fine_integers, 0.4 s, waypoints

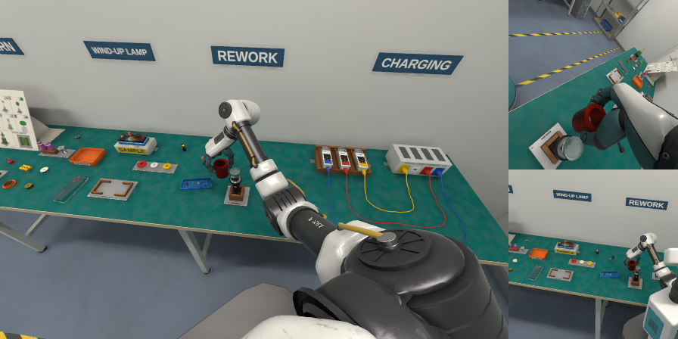R 551 -230 211, 0 0 -100, 33 94 0, 43, tips 15 14 124, 24 73 125, 6 72 125, -10 43 56, -22 42 51. Base. Head -34 47. Camera 58 -48 758, 56 -37 -74, -55 -83 0
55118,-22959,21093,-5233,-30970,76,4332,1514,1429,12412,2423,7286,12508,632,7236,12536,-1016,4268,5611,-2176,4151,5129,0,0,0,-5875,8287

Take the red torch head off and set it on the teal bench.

56234,-17705,13712,-12430,-28827,59,2827,1704,3712,11992,2259,6155,12248,615,6119,12202,-1028,4293,5575,-2120,4109,5172,6,11,-1,-5866,8288
